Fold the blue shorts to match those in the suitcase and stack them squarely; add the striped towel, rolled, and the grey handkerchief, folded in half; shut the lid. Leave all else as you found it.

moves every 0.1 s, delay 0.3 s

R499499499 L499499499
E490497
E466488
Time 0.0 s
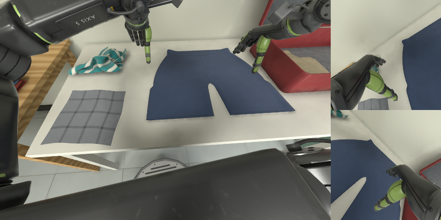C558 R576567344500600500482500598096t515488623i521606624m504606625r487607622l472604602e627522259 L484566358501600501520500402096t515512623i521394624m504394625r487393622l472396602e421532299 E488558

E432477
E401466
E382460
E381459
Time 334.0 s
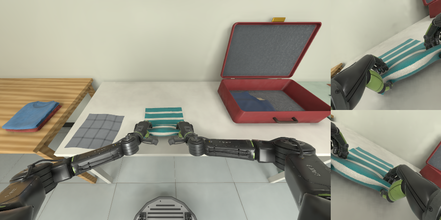C546 R522651350481592535501464593031t515524624i521570625m504571625r488572622l472574609e601593287 L478651350520591536499536407036t515479624i521428625m504427625r487427621l472425609e402606273 E500546

R500499501501500500500t502523494i499490497m500496498l500495500 L499500501501500500500t503478490i499514496m500507498r500503500l500503500
R500500501501500500500t503533487i499484494m500492497r500495500l500496500 Lt502482492i500514497m500507499r500504500l500503500
R500500500501500500500t503529487i499484495 L500500500501500500500t503482492i500515496m500507499r500504500l500504500
Rm500493498r500496499l500498500 L500499500t503481490i500516495m500508498r500504500
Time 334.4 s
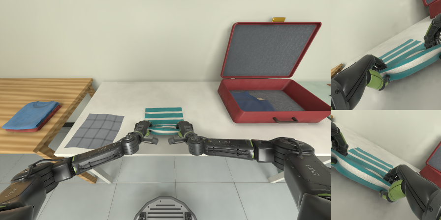C546 R522651350482591537501463593024t515527624i521567625m504567625r488568622l472569609e601593287 L478650351520591536499537407009t516457619i521435623m504432623r488431621l472430609e402606273 E500546

R501500500501500500500i500485495m500493498r500496499l500498500 L500499500501500500500t503479490i499517495m500508498r500504500l501504500
R501500500t503524488i500484495m501492498r500495499l500497500 Lm500508498r500504500e500498502
Li499517494
Rt502525488i499483495m500492498r500496500l500498500 Lt503477488i499518493m500509497r500504500l500502500
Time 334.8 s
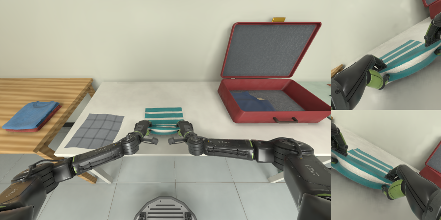C546 R522651351482591538501461592007t516541621i520563624m504563623r487564622l472565609e601593287 L478650352520590538499539408006t517456620i521436624m504434624r488435622l472434609e402607273 E500546

Ri499482494r500496500l500498500
Rm500492497 Lm500509497
Rt502524488i500483494m501492497r500496499l501498500
Rt502521491i500485495m501493498 Li500519493r500503499
Rt501518492i500486495m500494498 Ll500501500
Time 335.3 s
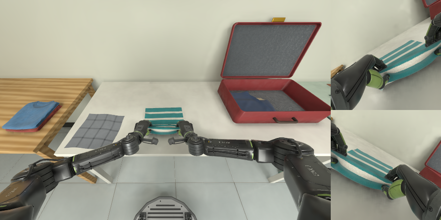C546 R522650351482590539500460592006t516541622i520562625m504562624r487560622l472560609e601593287 L478650352520590539499540408005t516456621i520436625m504436625r487438623l473438609e402606274 E500546

Rt501517493i500487496r500496499l500499500 Lm501509497
Rt501515494i500488496m500495498 Lr500503499
R501499499498501500500t501517493i500487496m500494498 L500498499498499500500
R501493498493501500500 L499492499493499500500
R500488497488500501500t502523489i499484494m501492497 L499487498488500500500
R500486495486500501500t502526488i499483494m501492497l500499500e503479511 L499485496486500500500
R500487492486500500500 L500487493486500500500m500509496r500503499
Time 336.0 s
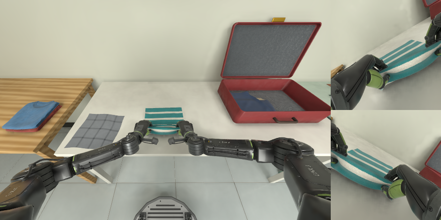C546 R522650351482591537501463593006t517540623i521561625m504561625r487559622l473559609e601592287 L478650352519591537499537407005t517456621i522436625m504436625r487438622l473439609e402605275 E500546

R500490489486500500500t502525488 L500490490486500500500t503476487
R500493488486500500500r501498500l500499500 L501492488486500500500
R500494487487499500500t501522490i499485495 L501493486487500500500m500509497
R499495487487499500500t501520491i499487495m500494498 L501495485488501500500
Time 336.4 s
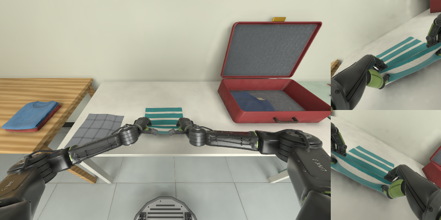C546 R522645348481596520502480598005t517540623i522561625m504560625r487557622l472558609e603585290 L478645349519596520500520402005t517457621i522437625m504436625r487439622l473439609e400600279 E500546

R499496486487500500500t501519492i499488496r500498500 L500496486488501500500e500490507
R500496486488500500500t500517493l500499500 L500497486487500500500t503475487i498519494l500501500
R500497486489500500500t500516494i499490497m500495499 L499498486488500501500
R500499487488500500500t500515494 L500499486488500501500i499519493r501503500
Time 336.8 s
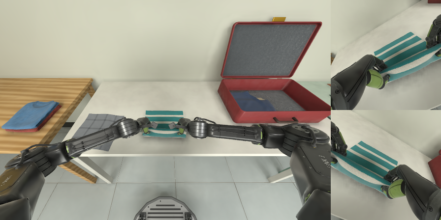C546 R522644342481598500501500600005t517539623i522560625m504560624r488556622l472557609e603581292 L478643343520598500500500400005t516457621i522437625m504437625r487439622l473439609e400596282 E500546

R500499488487500500500t500514495i499491498m500496499 L500498487488500500500t504473486m501509496l500501500
R501498491486500500500t500513496i499492498 L500498490486500500500r500503500
R500497497486500500500t500512496i499493498m500497499e494491508 L500498497485500500500t503473486m500509497
R500497504486500500500t500510497i499494498r500498499l500499500 L500497504486500500500
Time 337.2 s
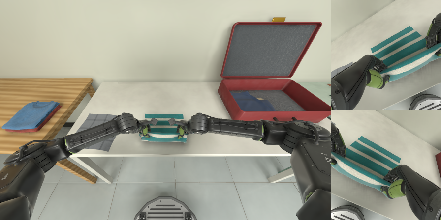C546 R522643336480597483501518598006t517538624i522559625m504559625r488555622l472556609e603578293 L478643337519597482500482402005t516458622i521438625m504437625r487440622l472440609e400594284 E500546

R499497508486499500500t499508498i500496499m500498500 L499497509486500500500t503474487
R499497511485499500500t499506498i500497499m500499500 L499497512486500500500t503474487i498517494l500501500
R500498513486500500500t499506498r500499500 L500498512486500500500t503475488r500502499
R500499514487500500500t499505499 L499498513487500501500t503476488i499516494
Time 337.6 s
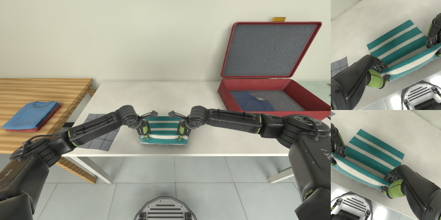C546 R522642334480590460502541591007t516536625i521559625m504558625r488554622l472555609e599575297 L478642335519590460500459409005t516459622i522439625m504438625r487441622l472441609e405592290 E500546

R500500515487500500500i500498500 L499500515487500501500t503477489m501507497r501502499
R499502516488500500500t499505499 L499501517488500500500t503478490i500515495m501507498
R499503516490500500500l500499500 L499502516490500500500i499514495
R499503515492500500500r500499500 L499502515492500500500t502479491m500506498r500502500
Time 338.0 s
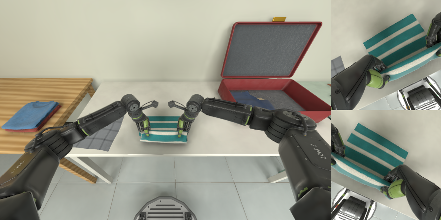C546 R522641339480581444501557582009t516535625i521559625m504558625r487553622l472555609e594575300 L477641339519581444500443418005t515459623i520439625m504439625r487442622l472442609e411590294 E500546

R500504514494500500500 L499503515493500500500t502480492
R500506514495500500500t500504499 L500505514495500500500t502481492i500513496l500501500
R500507513 L500507513t502482493i500512496r500502499
R500508511 L500508512t502483493
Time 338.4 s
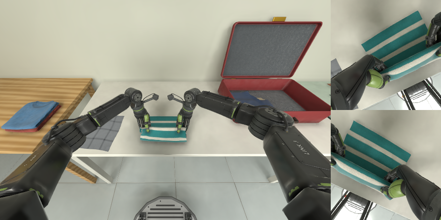C546 R521642346480569431501571571009t515535625i521559626m504558625r487553622l472554609e581577305 L477642346519569430500429429006t515460623i520439625m504439625r488442622l472442609e423588301 E500546

R500509509502500500500 L500509510502500501500t502484493i500511496m500505498
R500509507503500500500 L500508507503500501500t502484494r500502500
R501505504 L500504503
hold
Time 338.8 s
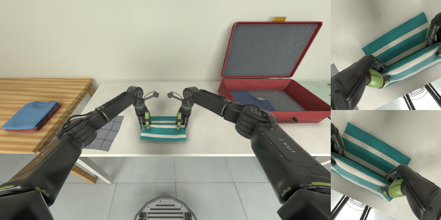C546 R521645351480567428501573568009t515535625i521559626m504558625r487553622l472554609e574578306 L477645352519566428499427432006t515460623i521439625m504439625r487443622l472443609e429587303 E500546

hold
hold
Lt501484494
hold
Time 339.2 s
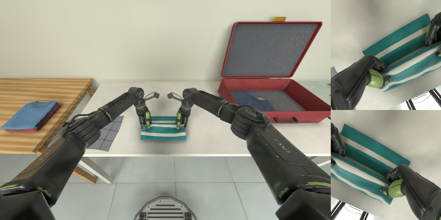C546 R521648354480568430501572570009t515535625i521559626m504559625r487553622l472554609e571579307 L477647354519568429500428430006t516460623i521439625m504439625r487443622l472443609e432587304 E500546

R500499499 L500500499t501486495i499510497m501504499
R500501501t500503499m500499500r500501500l500502500 L500502502t501489496i499508498
R499502503t500500499i500500499m500501500r500506500l500507500 L500503504501501500500t500491497i500507498m500503499
R499501505t500498499i500502499m500502500r500508500l500508500 L500501506t500495498i500506498m500502499r500500499l500498500
R500500506502500499500t500496499i500504499m500504499r500508500l500508500 L500500506502500500500t499504500i500501499m500499500r500495499l500494500
R500499505505500499500t500496499m500504499r500506500l500506500 L500499505505500500500t499508501i500498500m500498500r500493500l500493500
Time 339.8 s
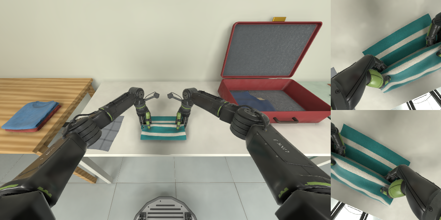C546 R521649355480568430501572570011t515534625i521560626m504559626r487555622l472557609e570579307 L477648355518569430499428430007t516461624i521438626m504439625r487443622l472443609e433587305 E500546

R500497503508500500500t500495499i500505500m500505500r500506500l500506500 L501498503508500500500t499510501i500496500m500496500r500491500l500492500
R501496502510500500500i500503501 L500497501510500500500t499509500i500496499m500496499l500494500
R501497501511500500500t500497500i500504500m500504500r500505500l500504500e517495498 L500496501511500499500t500508500i500495500m500496500r500495500l500494500e481501495
R500497501511500500500r500503500 L500497501510500499500t500503500i500497500
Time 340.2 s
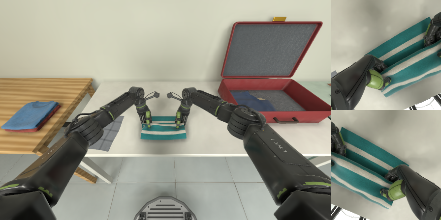C546 R521649358480573434501567574020t515529624i521564625m504564625r487564622l472566609e571579307 L477649358518573434499433426018t515469625i521436626m504436626r487436622l472435609e433587304 E500546

R499496501510500500500t500497501i500503500m500504500r500504500l501504500 L500497501510499500500t500502500i500497500m500496500r500497500l500496500
R500496501511500500500 L500497501511499500500m500497500
R501495501512500500500t500496500i500504500m500504500r500504500l500504500 L500495501512500499500t500503500i500497500m500496500r500496500l500496500
R500494501512500500500 L500494500512500500500
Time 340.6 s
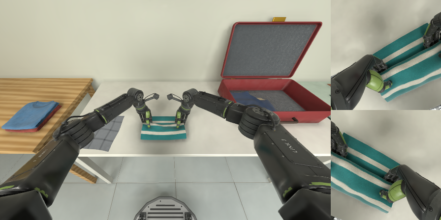C546 R521649359481583447501554584028t515525624i521568625m504569625r487569622l472571609e578577305 L477648360519582447499446416029t515476624i521431625m504432625r487431622l472429609e425588302 E500546

R500495500510500500500 L500495500511500500500i500498500
R500497499506500500500
hold
hold
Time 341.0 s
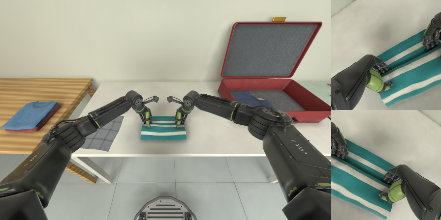C546 R521647361481590462501539592036t515522624i521572625m504572625r487573622l472574609e585576304 L477647361519591462499461408035t515478624i521428625m504428625r487427622l472425609e418589298 E500546

L500498499
R500497499501500501500t500498500i500502500m500502500r500502500l500502500 L500496498502500500500t500502500i500498500m500498500r500498500l500498500
R500489498507500500500 L500489498508500500500
R501482496513500500500t500496500i500503500m500503500r500503500l500504500 L500482496513500500500t500504500i500497500m500497500r500497500l501497500
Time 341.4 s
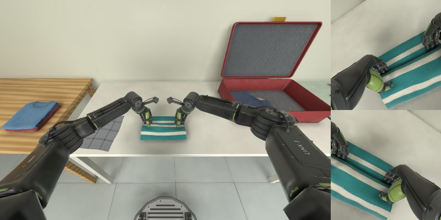C546 R521647361481591463501538593036t515521624i521572625m504573625r487573622l472574609e586576303 L477647361519591463499462407035t515478624i521428625m504428625r487427622l472425609e417589298 E500546

R500480494515500500500e519489494 L500480494515500500500
R500482493515500500500t500496500i500503500m500503500r500503500l500504500 L500482493515500500500t500504500i500496500m500496500r500496500l500496500
R500485493515500501500 L501485492515500500500
R501488490515500501500t500496500i500504500m500504500r500504500l500503500 L501487490514500500500t500504500i500496500m500496500r500496500l500496500
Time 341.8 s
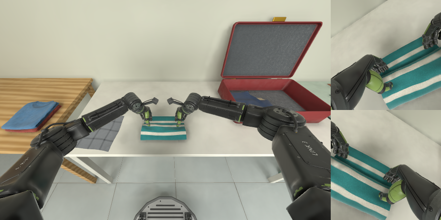C546 R522643361481595475501525597042t515518624i521575625m504575625r487576622l472578609e590574302 L477642361519595476499476403041t515481624i521425625m504425625r487424622l473422609e413589296 E500546

R501489484514500500500 L500490484514500500500
R500490478514500500500t500496500i500504500m500504500r500504500l500504500 L500491479515500499500t501504500i500496500m500496500r500496500l500497500e483504484
R500492475515500500500 L500493475515500499500
R500495474514500500500t500496500i500504500m500504500r500504500l501504500 L500494474514500500500t500504500i500496500m500496500r500496500l500496500
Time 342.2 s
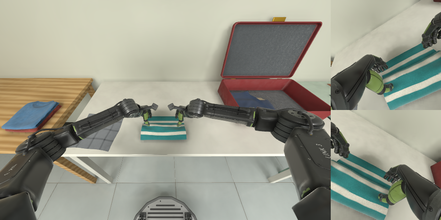C546 R522636358481598498501502600050t515514624i521579625m504579625r487580622l472582609e597572299 L477636358518598498499498400050t514485624i521421625m504420625r487420622l472418609e406590291 E500546

R500498478512500500500e506511491 L500497478512500500500
R500500483511501500500t501496500i500505500m500505500r500505500e503509494 L500500483510500500500t500505500i500496500m500496500r500496500l501499500
R499501485510500500500l500501500 L500502484510500500500l500498500
R500503484510500500500t500495500i500504500m500504500r500504500l500503499 L500503484510500500500t500505500i500496500m500496500r500496500l500496499
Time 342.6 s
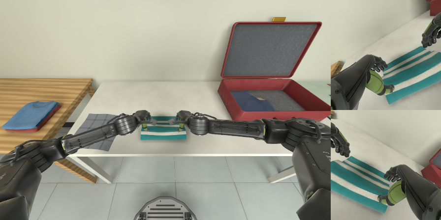C546 R522634348481596521501479598059t514510624i521584625m504584625r487584622l473587609e604577293 L477633349519596522499522402059t515490624i521416625m504416625r487415622l472413609e398594282 E500546

R501503484510500500500 L500503484509500500500t500503500
R500503486508500500500l500503500 L500503486508500500500
R500502492505500500500 L500502491505500500500
hold
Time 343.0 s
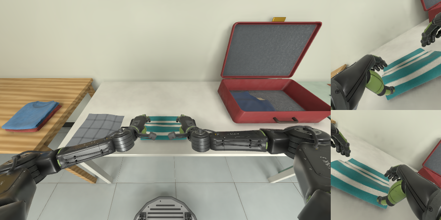C546 R521634343481592534501466594068t515506624i522588625m504588625r487589622l473589609e605581290 L477634343519592534499535406067t515495625i521412625m504412625r487411622l472410609e396597277 E500546

hold
hold
hold
Ri499501500m500501500r500501500l500501500 L500499500t500501500i500498500m500499500r500499500l500497499
